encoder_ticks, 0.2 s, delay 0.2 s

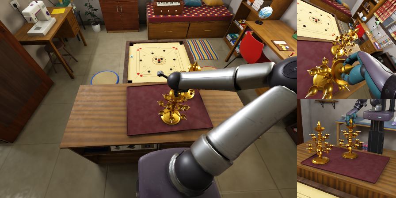R joints 58 46 70 122 81 -62 -67, 488 -78 1089, 0 1 -100, 72 -70 -1, 21, tips 13 28 124, 24 65 125, 6 64 124, -10 40 59, -21 40 53. Torso joints 841. Base. Head -6 54. Camera 13 146 1717, 58 -6 -81, -10 -100 0
2709,2575,2847,3439,2972,1344,1281,21,13,28,124,24,65,125,6,64,124,-10,40,59,-21,40,53,841,0,0,2048,1983,2668

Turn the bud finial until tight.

2490,2642,2749,3210,3266,1004,1713,6,18,49,117,23,56,122,6,56,121,-10,41,57,-21,41,52,841,0,0,2048,1984,2667
